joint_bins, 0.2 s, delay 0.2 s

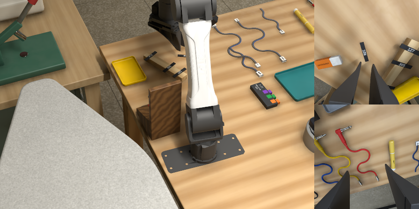R joints 0 18 82 73 88 4, 397 -294 123, 11 3 -99, 7 100 4, 75. L joints 7 31 83 67 91 46, 426 227 42, -1 1 -100, -63 77 2, 23. Camera -622 627 946, 67 -21 -72, -31 -95 -1

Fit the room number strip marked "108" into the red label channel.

128 128 128 128 128 128 255 137 132 120 131 128 69 77
